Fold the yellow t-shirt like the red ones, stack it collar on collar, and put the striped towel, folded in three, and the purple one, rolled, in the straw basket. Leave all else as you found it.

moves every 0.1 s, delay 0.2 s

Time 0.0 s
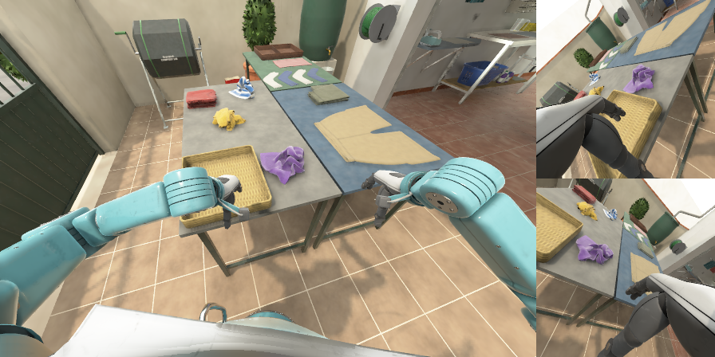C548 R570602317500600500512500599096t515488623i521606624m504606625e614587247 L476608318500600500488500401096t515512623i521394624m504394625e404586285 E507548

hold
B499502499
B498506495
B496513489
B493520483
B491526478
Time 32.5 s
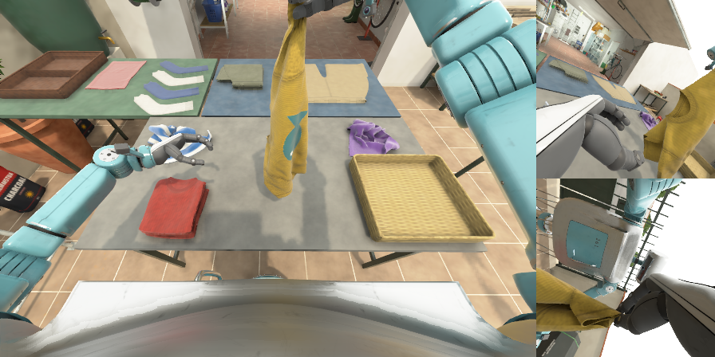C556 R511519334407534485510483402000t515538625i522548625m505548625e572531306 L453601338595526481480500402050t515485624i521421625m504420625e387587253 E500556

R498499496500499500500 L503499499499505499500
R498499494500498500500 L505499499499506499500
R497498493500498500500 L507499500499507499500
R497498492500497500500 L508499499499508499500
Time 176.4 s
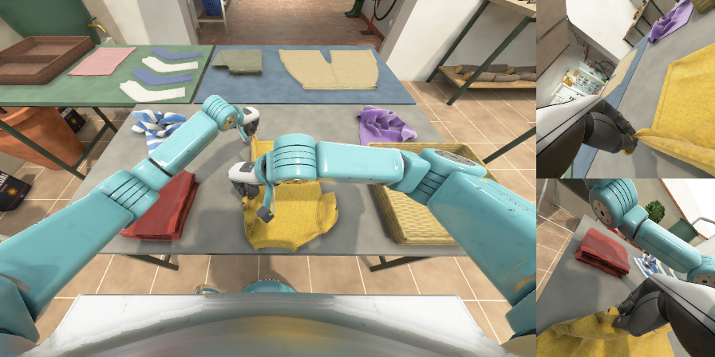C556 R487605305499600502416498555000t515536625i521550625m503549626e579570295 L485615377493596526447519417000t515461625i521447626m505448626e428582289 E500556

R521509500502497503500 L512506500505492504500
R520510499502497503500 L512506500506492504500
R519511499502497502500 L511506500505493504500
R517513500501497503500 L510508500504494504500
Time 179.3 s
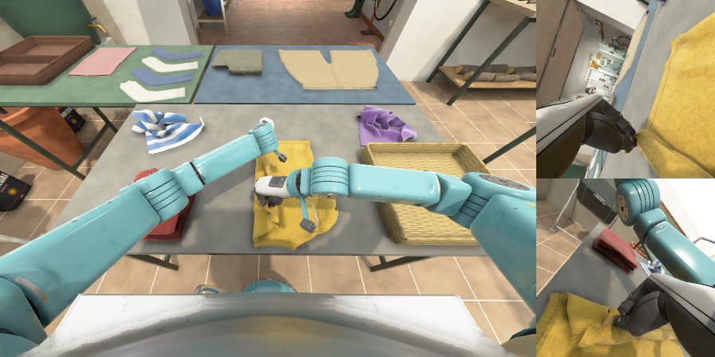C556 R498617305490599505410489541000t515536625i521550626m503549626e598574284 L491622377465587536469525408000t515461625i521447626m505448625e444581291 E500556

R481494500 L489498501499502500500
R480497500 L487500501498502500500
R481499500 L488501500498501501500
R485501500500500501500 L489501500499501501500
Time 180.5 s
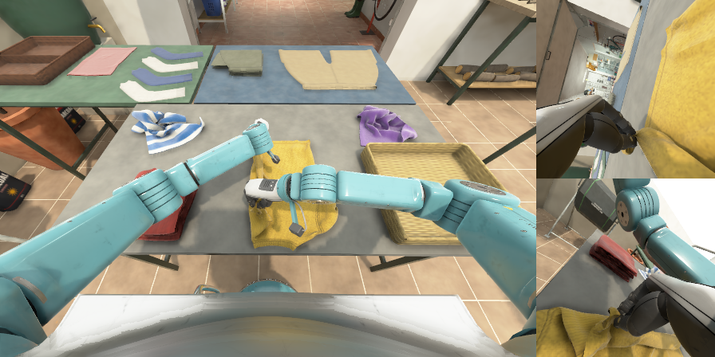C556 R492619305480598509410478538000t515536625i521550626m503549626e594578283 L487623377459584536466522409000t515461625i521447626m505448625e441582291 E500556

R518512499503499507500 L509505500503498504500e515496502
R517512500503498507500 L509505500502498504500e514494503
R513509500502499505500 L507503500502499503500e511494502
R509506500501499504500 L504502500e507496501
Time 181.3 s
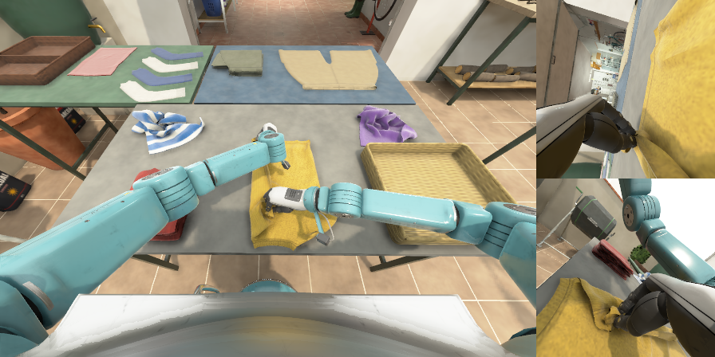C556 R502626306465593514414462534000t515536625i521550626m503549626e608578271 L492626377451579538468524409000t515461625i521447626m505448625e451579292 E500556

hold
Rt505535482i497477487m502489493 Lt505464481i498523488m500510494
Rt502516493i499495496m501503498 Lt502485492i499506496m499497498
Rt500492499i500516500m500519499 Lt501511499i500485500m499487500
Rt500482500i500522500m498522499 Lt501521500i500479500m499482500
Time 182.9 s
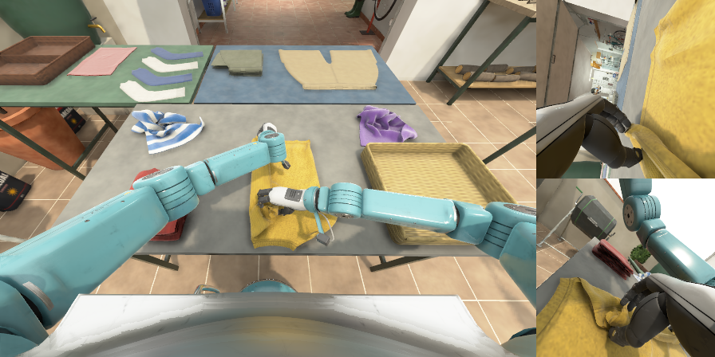C556 R502626305465593514414462534040t515519624i521574625m504575625e608578271 L492626377451579538468524408041t515481625i521425625m504426625e451579292 E500556

R505479501497502494500e503485511 L502480499496504495500
R509477500497503493500e504482511 L499477498494505494500
R512478500497504493500 L495477497493506493500
R515481499496505493500 L489480496492508492500
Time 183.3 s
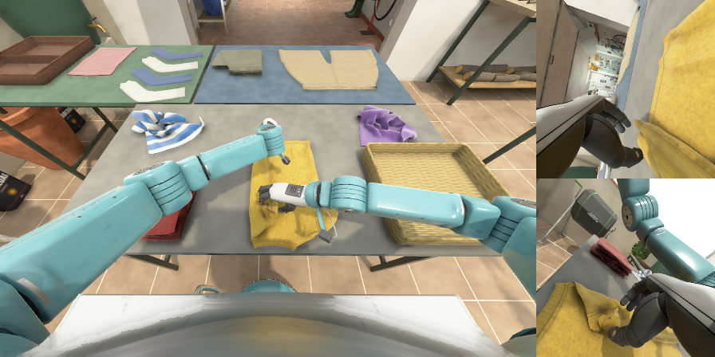C556 R504620306471595512413468537040t515519624i521574625m504575625e609575274 L493620377456582537465523409041t515481625i521425625m504426625e446577294 E500556

R517485499496505494500 L485484495492509492500
R517488499497506495500 L482488495492510492500
R518489499497506495500 L482489494492510492500
R518489499497506495500 L481489494491510492500
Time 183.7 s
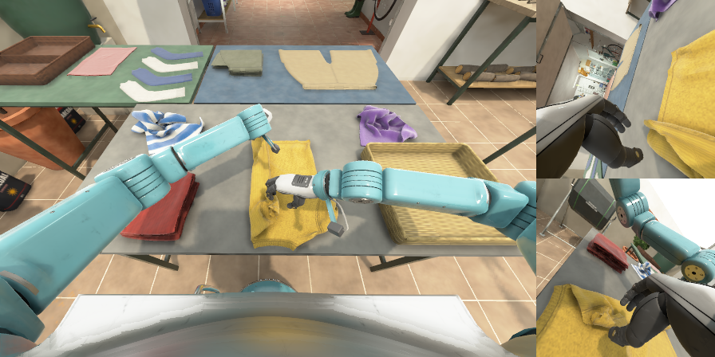C556 R510612305481598509413479544040t515519624i521574625m504575625e612568275 L489612375469590532458517411041t515481625i521425625m504426625e434575295 E500556

R518490499497506495500 L481489495491510492500
R518490499497506495500 L481490495492510492500
R518490499497505495500 L481490494492510492500
R518490499497505495500 L481490494491510492500
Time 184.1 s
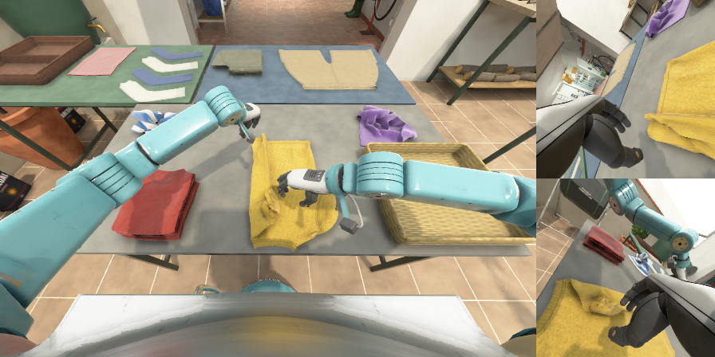C556 R518608304489599506416487553040t515519624i521574625m504575625e616564274 L482608372485596524446512417041t515481625i521425625m504426625e421573294 E500556

R518490499497506496500 L481490495491509492500
R516491499498505496500 L484491496493508493500
R513493499498504496500 L487492496494507494500
R510495500498503497500 L491495497496505496500
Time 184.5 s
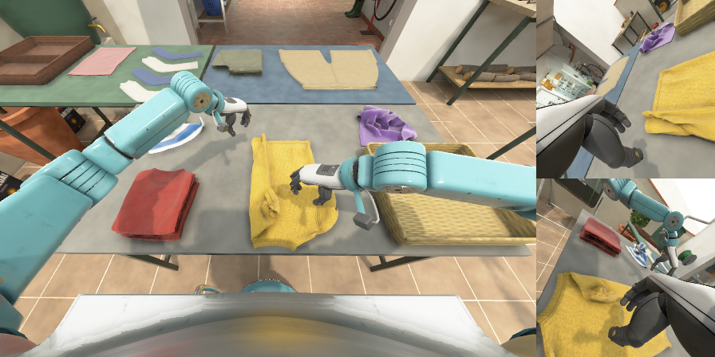C556 R526604304496600503420495560040t515519624i521574625m504575625e619559272 L475603369499599513436509424041t515481625i521425625m504426625e412569292 E500556

R506497500499502499500 L494497499497503497500
L497499499
hold
R500500500 L500500500
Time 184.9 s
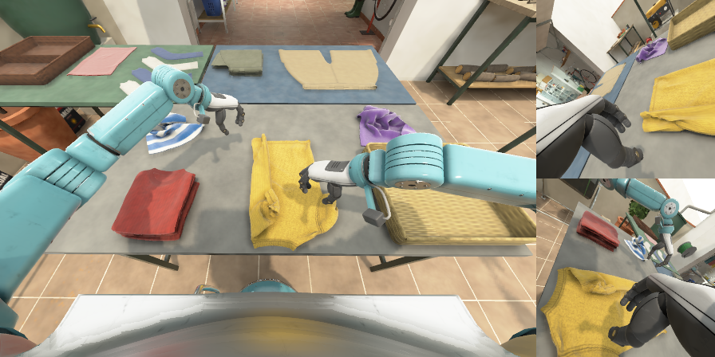C556 R531601303500600500423500563040t515519624i521574625m504575625e621556271 L471601368506600507431509429041t515481625i521425625m504426625e409568291 E500556

hold
hold
R494502501500503500500 L502502502499499499500
R486504501500507500500 L505505504497497498500
R477506502500511500500 L508509506496494497500
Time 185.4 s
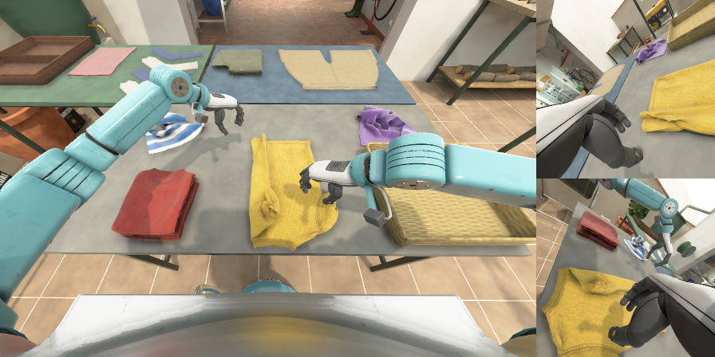C556 R531601304500600501423500564040t515519624i521574625m504575625e621556271 L470601368507600506431509429041t515481625i521425625m504426625e409568291 E500556

R472508503500514500500 L510511507495493496500
R469509503500515500500e462520527 L511513508494492495500
R468509504500516500500e458519526 L511513508494492495500
R468509504500516500500e456519523 L511513508495492495500
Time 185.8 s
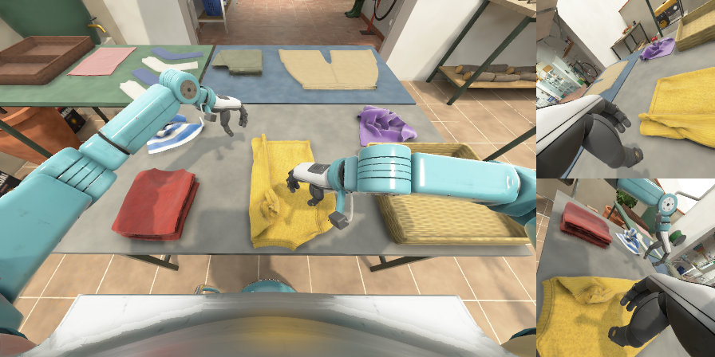C556 R521604304500600500435500576040t515519624i521574625m504575625e612563279 L474605370511599500437507423041t515481625i521425625m504426625e413569292 E500556

R468509503500515500500e455519519 L512512508495492495500
R468509503501515500500e454517515 L512512508494492495500
R468509503501515500500 L511512508494492495500
R469510503500515500500 L511512508495492495500
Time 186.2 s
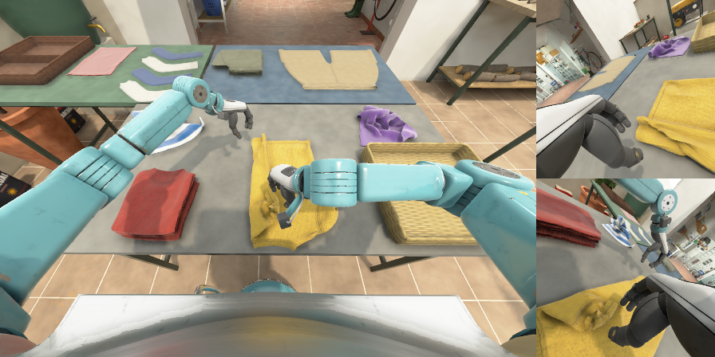C556 R507608306500600500454500589040t515519624i521574625m504575625e594571288 L479610373519598493447505415041t515481625i521425625m504426625e420570294 E500556

R471510503500515500500 L511513507495493496500
R478513502501511500500 L509514506496495497500
R487517501501506500500 L507515504498497498500
R494520500500503500500 L505517503499498499500
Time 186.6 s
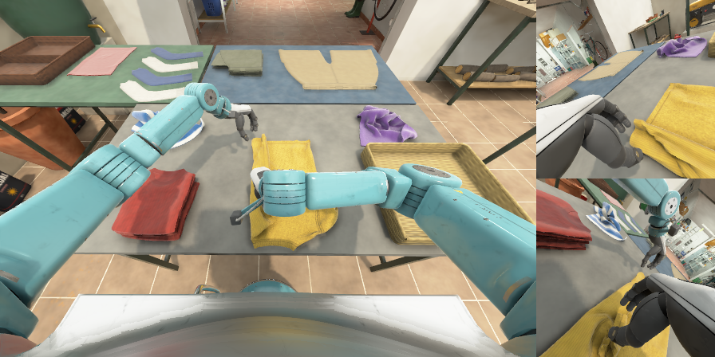C556 R494613307500600500476500597040t515519624i521574625m504575625e572579292 L485616376527595487457500410041t515481625i521425625m504426625e429571296 E500556

R498521500 L504517502
R501521500e504505496 L504516501
R504519500 L505514501
R510513500 L509510501
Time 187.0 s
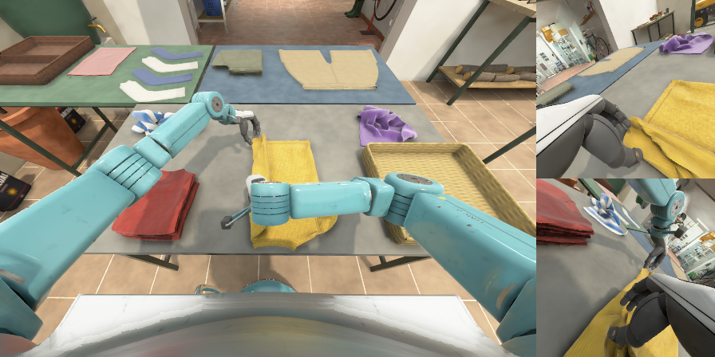C556 R492622307501600500479500598040t515519624i521574625m504575625e570582289 L487623377528595487459500409041t515481625i521425625m504426625e433572296 E500556

R516506500 L512505501
R519502500 L513502500
R520501500 L514501500
R521501500 L514500500
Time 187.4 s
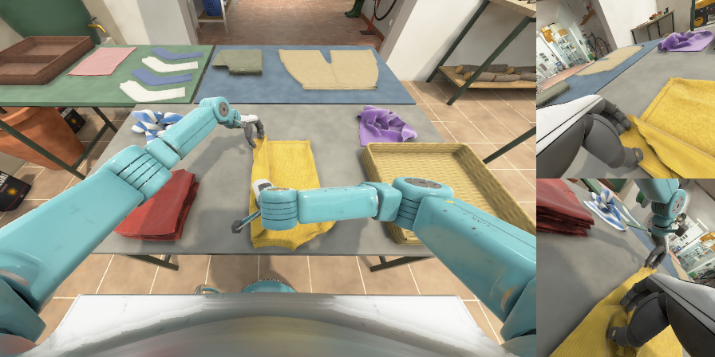C556 R497625307500600500479500598040t515519624i521574625m504575625e575583288 L491626377528595487459500409041t515481625i521425625m504426625e437572297 E500556

R521501500 L514500500
R520501501e521494496 L514500500
R520501501e520493496 L514501500
R520501500e521494494 L515501500
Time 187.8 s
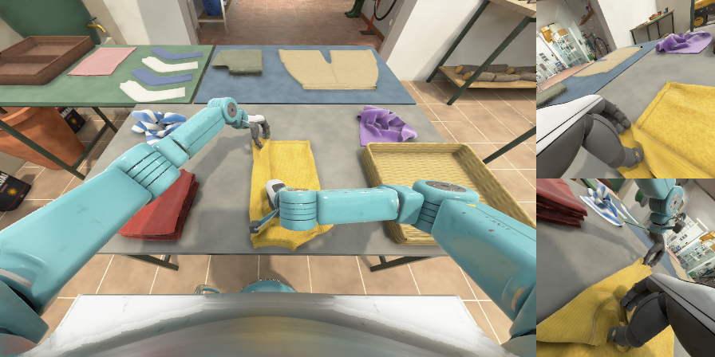C556 R506626307500600500478500598040t515519624i521574625m504575625e584582286 L496626377528595487459500409041t515481625i521425625m504426625e442571297 E500556

R521502500e521495493 L514501500
R521501500 L514500500
R520499500 L513499500e510493502
R519492500 L510491498e497495502
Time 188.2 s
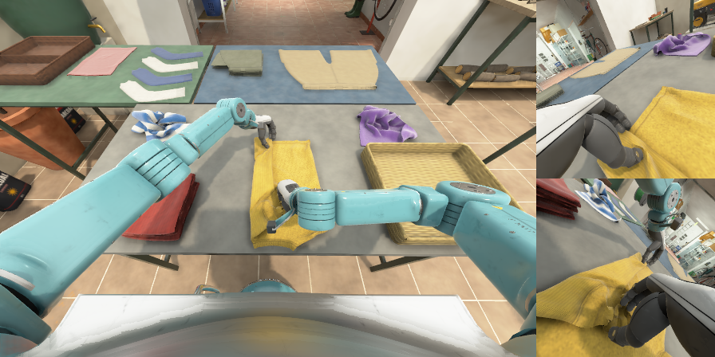C556 R514626308500600500478500598040t515519624i521574625m504575625e592579283 L502627377528595487459500409041t515481625i521425625m504426625e448569298 E500556

R519485501 L505484496e485498502
R519478501 L500478492e475502501
R518475500 L498475490
R515478500 L498478492
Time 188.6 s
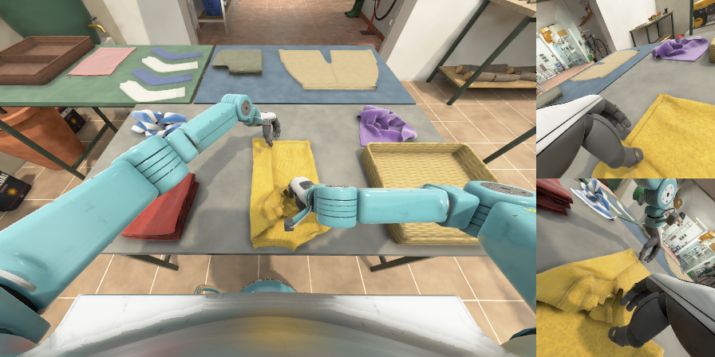C556 R523622308500600500478500598040t515519624i521574625m504575625e601576281 L506622376528595487459500409041t515481625i521425625m504426625e447567299 E500556

R511484500 L498484495
R506492500 L499492497
L500497499
hold
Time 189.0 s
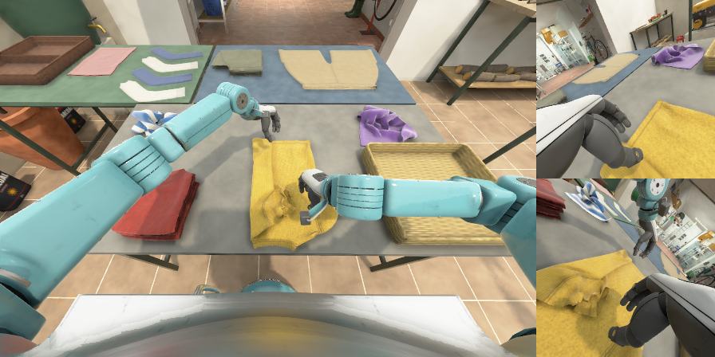C556 R528614308500600500479500598040t515519624i521574625m504575625e607570279 L505614373528595487459500409041t515481625i521425625m504426625e439567299 E500556

hold
hold
R503500503500499500500 L498499496501501500500t500497500i500501500
R506499507500498500500t500509499i500495500m500498500 L495498491501503501500t500491499i500505499m500502500
R512497513500497500500t500502500i500498500 L490497483501505502500t500497499i500502499m500501500
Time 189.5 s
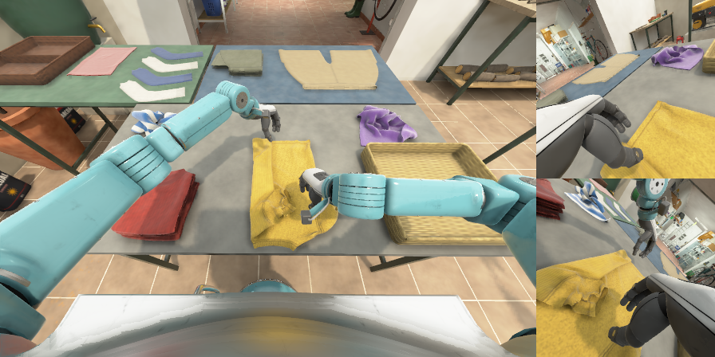C556 R528613308500600500478500598040t515519624i521574625m504575625e607570279 L505613373528595487459500409040t515481625i521425625m504426625e439567299 E500556

R517496518500496500500t500506499i500497500 L487495475502507503500t500491498i500506499m500503500
R522495523500494500500t501516497i499490498m500494499 L483493468503509504500t500503500i500499500m500500501
R525495526500493500500t500501500i500499500m501500500 L481492464502510504500i500499501
R527495528500493500500t501508499i500494499m500497500e519479487 L480492462502511504500m500499500
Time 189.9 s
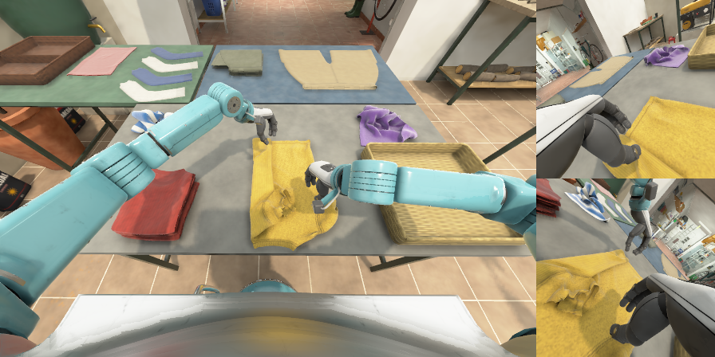C556 R534612314500600500473500596033t515524624i521571625m504573625e612566277 L500612365524596488452501413030t516474623i521430624m504428625e430570297 E500556

R527494529500493500500t499490502i500506501m500501501 L480492461502512505500
R526495529500493500500i500504501 L482492461503512505500
R523496530501492500500 L486493461502511504500e471496489
R515498533501491500500 L494495463502511504500
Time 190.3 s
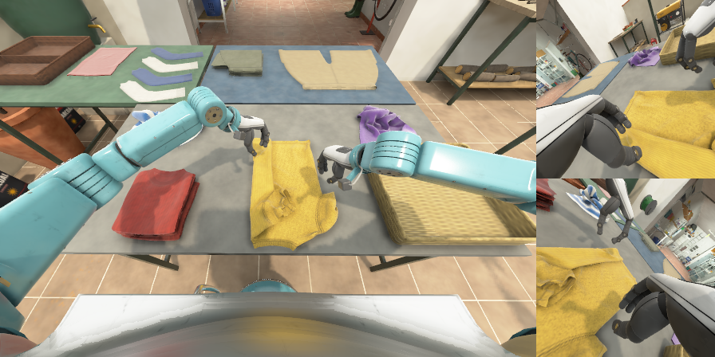C556 R545610326501600500463501593026t515528624i521568625m504570625e620558272 L492608349515598489438501421036t515478624i521428625m504427625e414572292 E500556

R508500535500490500500 L504497464503512504500
R499502539500489500500 L514499465503513503500
R493504541500489500500 L522501465503513503500
R490506542500488500500 L527502466503513502500
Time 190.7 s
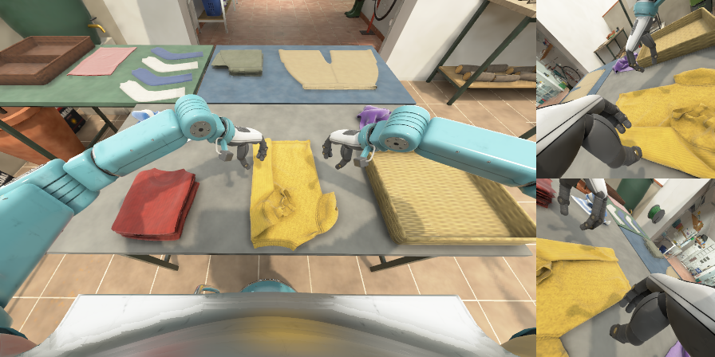C556 R551610343500600500449500586033t515522625i521571626m504571625e618555275 L491607331508599493424501435036t515478624i521428625m504427625e405571287 E500556

R489506543501487500500 L528503466503512502500
R489505543501488500500e468501528 L529503467503512502500
R490506541501489499500e465501527 L529503468503512503500
R491506536501490499500e465502523 L531504472502510502500
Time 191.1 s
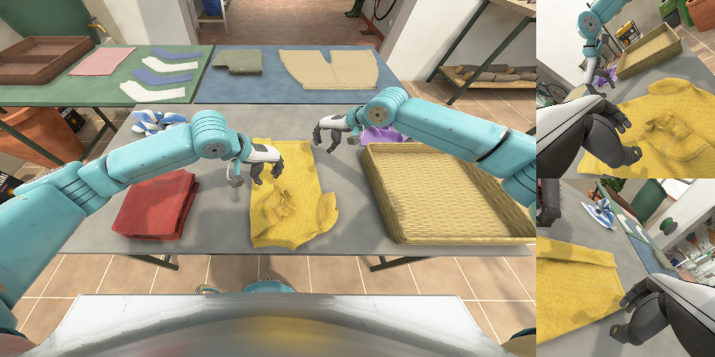C556 R546612358500600500436500577033t515522625i521571626m504571625e610556283 L501607319504600497415501447036t515478624i521428625m504427625e409573288 E500556

R493506528501492500500 L533505477502508501500
R495506519501495500500 L537508484501505501500
R496507511500497500500 L540509489501503501500
R498508506 L542510494
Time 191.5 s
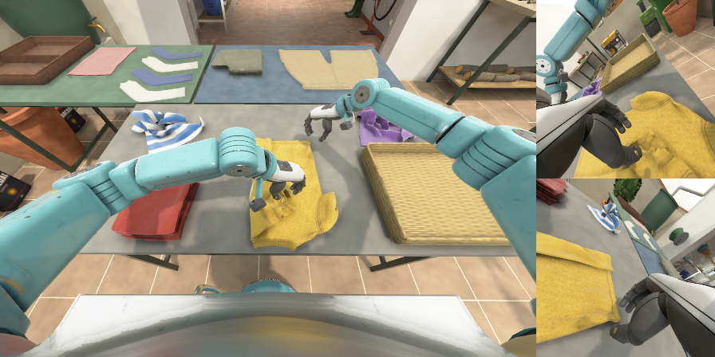C556 R543614372500600500426500568033t515522625i521571626m504571625e595557293 L515609308500600500408500460036t515478624i521428625m504427625e420576291 E500556

R498507503 L543510496
R498507502 L543510496500500499500
R498507502 L542510496e539500499
R498506501 L538509497e535495500
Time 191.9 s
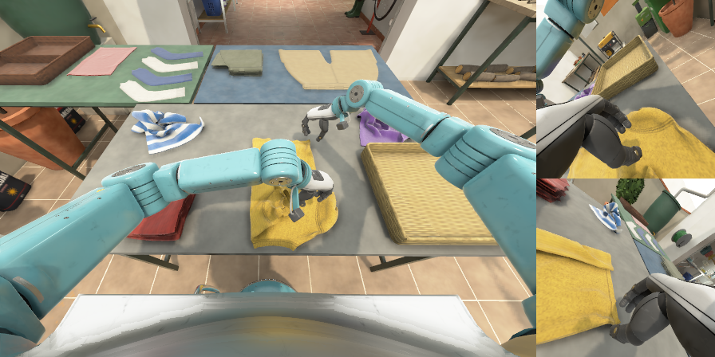C556 R541617374500600500425500566033t515522625i521571626m504571625e590559296 L533614305499600500408499461036t515478624i521428625m504427625e437578293 E500556

R498504501 L532507498e529489503
R499503501 L523505498e520488504
R499503501 L514503499e512491503
L506501500e505495501
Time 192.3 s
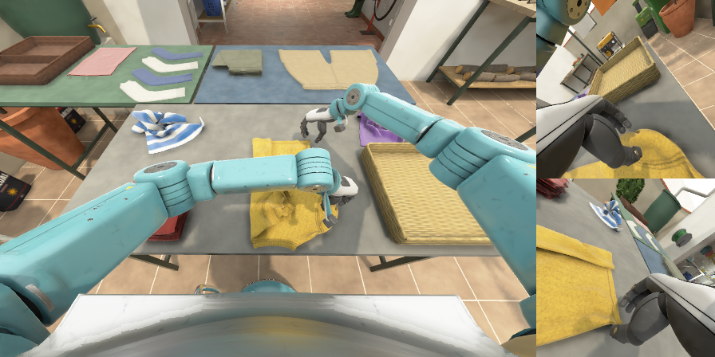C556 R540619375500600500425500566033t515522625i521571626m504571625e588560296 L548617304500600500408500461036t515478624i521428625m504427625e452576293 E500556

hold
hold
R500500500
hold
R500501500 L500501500
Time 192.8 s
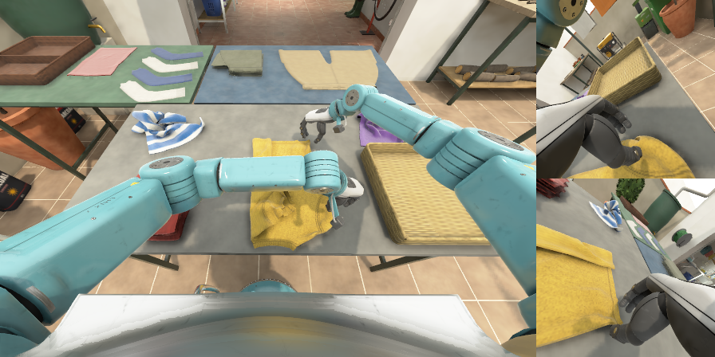C556 R540620375500600500425500566033t515522625i521571626m504571625e587560296 L550618304500600500408500461036t515478624i521428625m504427625e455574294 E500556

R500502500 L500503500
R499505500 L500507500
R499509500 L500510499
R499513500 L500514499
R498515500 L500517499
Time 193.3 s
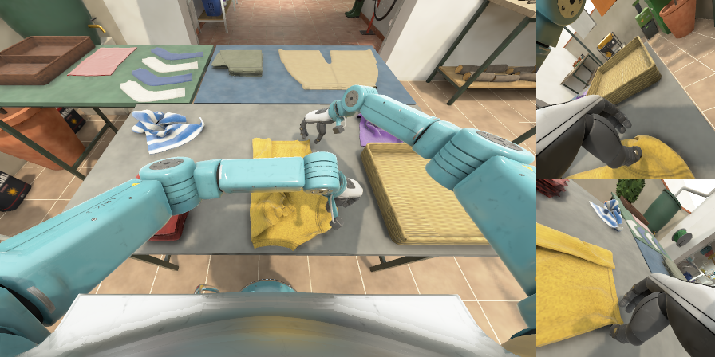C556 R540621375500600500425500566033t515522625i521571626m504571625e587561296 L550619304500600500408500461036t515478624i521428625m504427625e455575294 E500556

R498515501 L501517499
R499514501 L501515499
R499510500 L500512499
R499506500 L500508499
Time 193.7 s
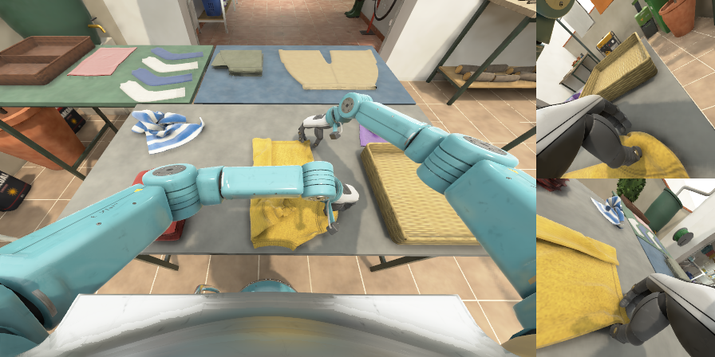C556 R540627375500600500425500566033t515522625i521571626m504571625e584564296 L551626303500600500408500461036t515478624i521428625m504427625e455578292 E500556

R500504500 L500505500
R500502500
Rm500501500
hold
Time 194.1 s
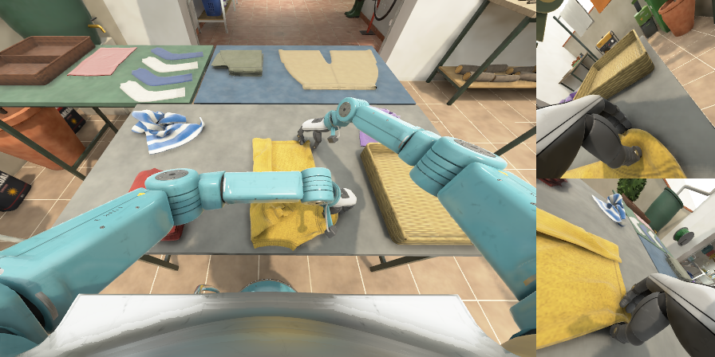C556 R539630376500600500425500566033t515522625i521571626m504571625e582565296 L551630303500600500408500461036t515478624i521428625m504427625e455579291 E500556

hold
R500501500t501506500i500495500m500496500 L499500499t500495500i500505500m500505500
R499501501 L498500499
R498501501i500494500m500496500 Li500505500
R498501501t500505500i500494500m500496501 L498500500t500497500i500506500m500505500
R499501501t500505500i500494500m500496501 L498500499t500497500i500505500m500505500
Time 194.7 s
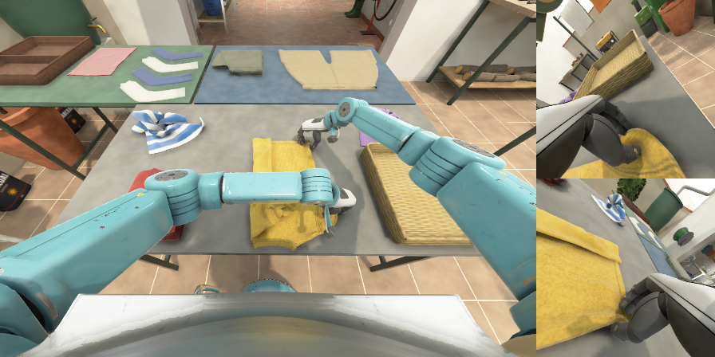C556 R539630376500600500425500566025t515527625i521567626m504568625e582565296 L550630303500600500408500461028t516475624i521432625m504431625e455580291 E500556

R499501501i500494500m500495500 L498500499i500506500
R499502501t500505500i500494500m500494500 Lt500497500i500506500m500505500
R499502501t500505500i500494500m500495500 L498500500t500497500i500506500m500505500
R499501501t500505500i500493500m500495500 L498500499t499496500i500506500m500505500
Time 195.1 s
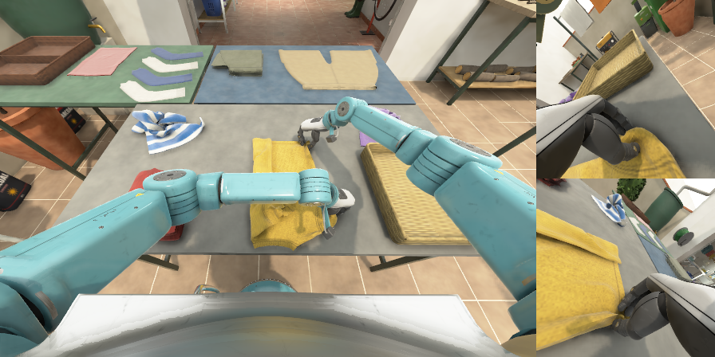C556 R538630376500600500425500566015t516532625i521561626m504563625e581565297 L550630302500600500408500461020t516472624i521438626m504436625e454580291 E500556

R499501501t500505500i500493500m500495500 L498500499i500506500m500505500
R499502501t499505500i500492499m500495500 Lt500496500i500506500m500505500
Rt499505500i500492498m500495500 L498500500t500496500i500507499m500505500
Rt500506500i500493498m500495500 Lt500496500i500507499m500505500
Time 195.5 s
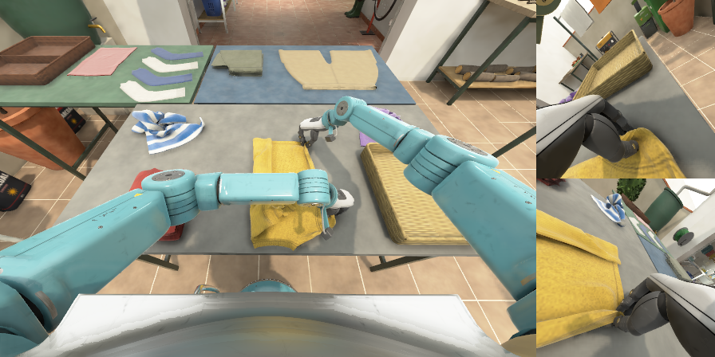C556 R538630377500600500425500566004t516537625i521555627m504556625e579565297 L549630302500600500408500461010t515468624i521445626m504442625e453580291 E500556

Rt500508499m500495500 L499500500t500495500i500506498m500505500
Rt500504499i500498500m500494500 Lt500495500m500506500
Rt500505498i500497499m500496499 Lt500493500m500506500
Rt501520493i498487495m501495497 L500501500t500496499i500501500m500501499
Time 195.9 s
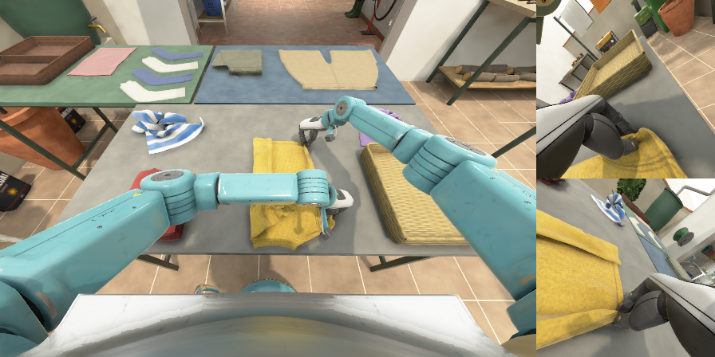C556 R537630377500600500425500566000t515538626i522552626m504552626e579565297 L548630302500600500408500461003t515466625i521450625m504447626e453580291 E500556

Rt503534485i497479490m501491494 Lt502481494i498511496m500506497
Rt505544476i496473485m501488492 Lt504467485i497521490m501511493
R500501500i497473485 Lt506459478i496528485m501515492
Li497527485
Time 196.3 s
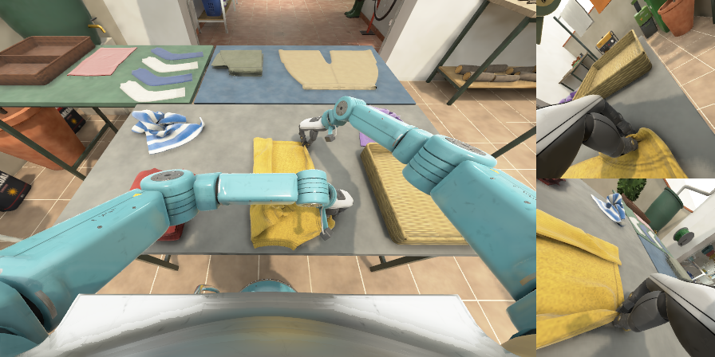C556 R537630377500600500425500566000t515538626i521550626m504550625e579565297 L548630302500600500408500461000t514465625i521450626m504450626e453580291 E500556

Rt505542477
R500500500501501499500 L499498500
R499498500502502499500 L497495500
R497494500505504499500 L494490500
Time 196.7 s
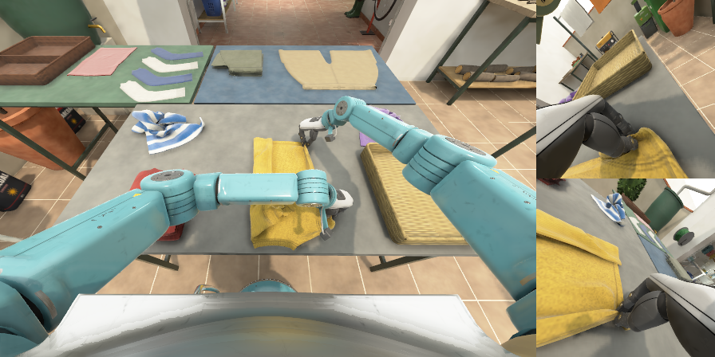C556 R537630377500600500425500566000t515539625i522550626m506551625e579565297 L548630302500600500408500461000t515465625i522450625m505452625e453580291 E500556

R496490500507506498500 L492485500
R495488499508507498500 L490483500
R494488498509508498500 L488482500
R493490498509509498500e513492498 L487484500500500499500
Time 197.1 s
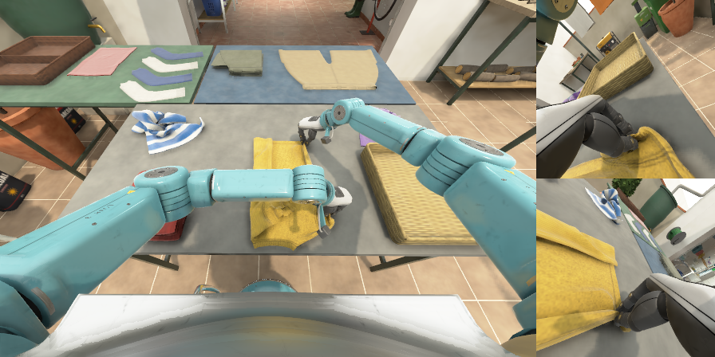C556 R536627377503600508430497571000t515539625i522550626m506551625e584564296 L545625302500600500408500461000t515464625i522450625m505452625e450579292 E500556

R491492498509509497500 L485487500501500497500e481496505
R489494499510510496500 L483489499502500496500
R488496499510510495500 L481491499502500495500
R487496499510510495500 L481492499502500495500
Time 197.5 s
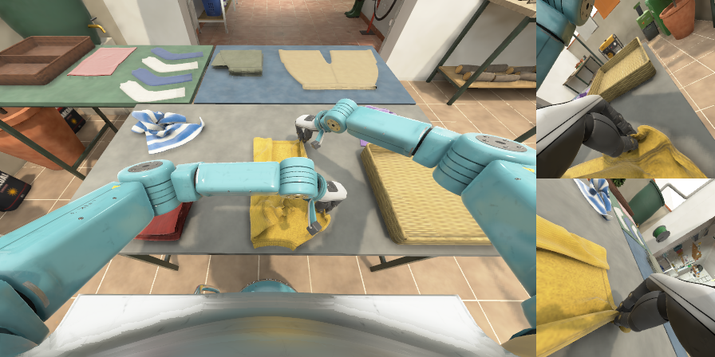C556 R533623377509597520439489578000t515539625i522550626m506551625e590561295 L540618302503600501408504461000t515464625i522450625m505452625e444577294 E500556

R488496499510510494500 L482492500502500495500
R490497499509509495500 L485494500502500496500
R493497500507507497500 L489496499501500497500
L494498500
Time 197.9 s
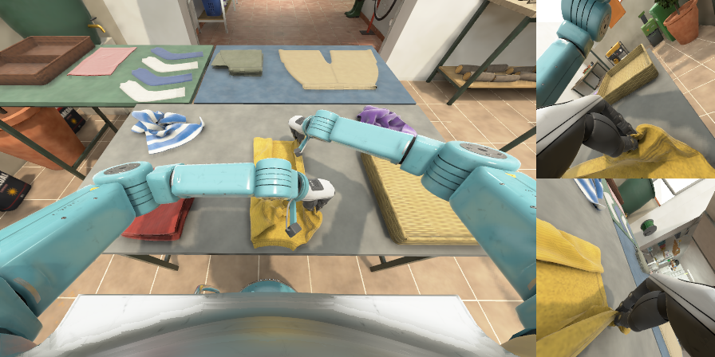C556 R528621377521592533451481585000t515539625i522550626m506551625e586566294 L531615302511599505408512462000t515464625i522450625m505452625e431578293 E500556

R499499501501501499500 L498499500
L500500500500500500500
R500500500 L500500500
hold
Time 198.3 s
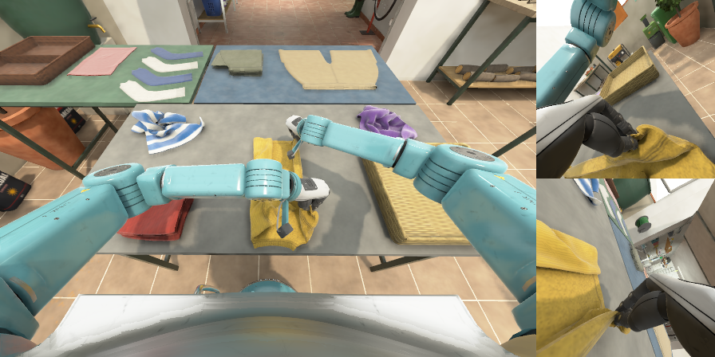C556 R527620377524591535453479586000t515539625i522550626m506551625e584567294 L530614302513599505409514462000t515464625i522450626m505452625e429578292 E500556

hold
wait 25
R498501500501502499500 L497501500501500499500
R496502500503504497500 L494502500501500497500
R493503500504505494500 L490504499502500495500
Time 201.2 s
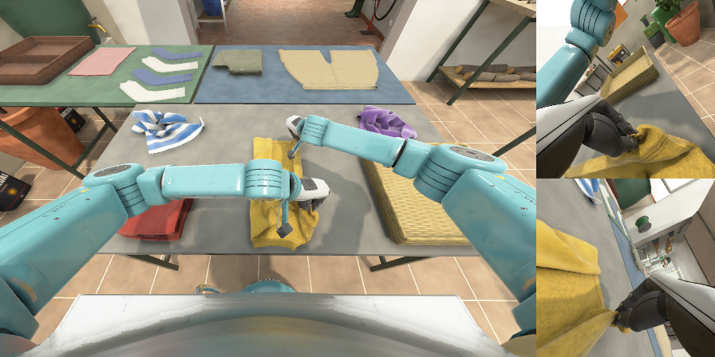C556 R527620377524591535453479586000t515539625i522550626m506551625e584567295 L530614302513599506409514462000t515464625i522450626m505452625e429578292 E500556

R491504500505507492500 L486505499502500494500
R489505499506508491500 L484507499503500493500
R489506499507508491500 L484508500503500492500
R490506500507508491500 L486510499504500491500
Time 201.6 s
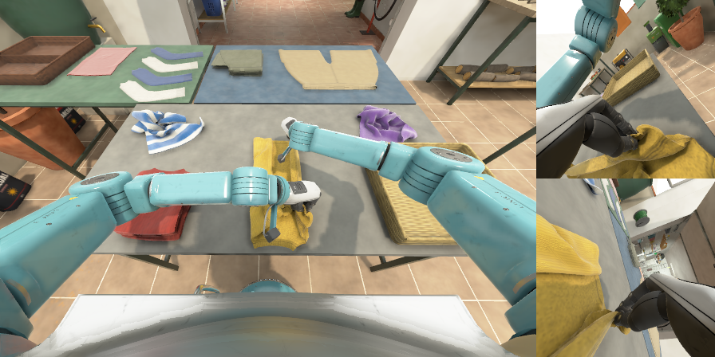C556 R525622377535586538459478588000t515539625i522550626m506551625e578570295 L525616302520598508410522462000t515464625i522450626m505452625e422580289 E500556

R491507500506508491500 L486512499504500491500
R491508499506507490500 L487514499504500491500
R492508499506506491500 L488514499503500491500
R494506500504505493500 L490511499502500493500
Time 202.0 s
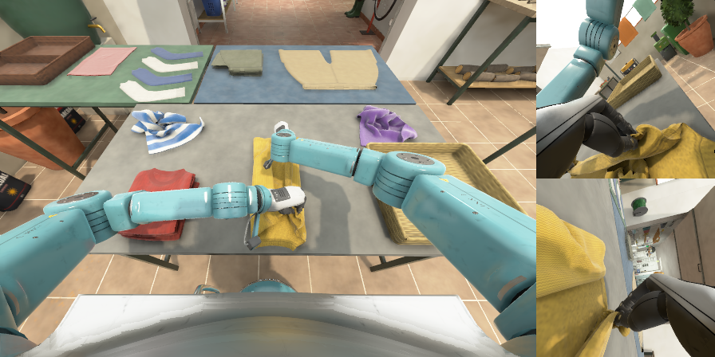C556 R521624377550576540466474591000t515540625i522550626m506551625e566573296 L520620301532594514414535464000t515464625i522450626m505452625e412585281 E500556

R496504500503504496500 L493507499502500496500
R498502500
hold
hold
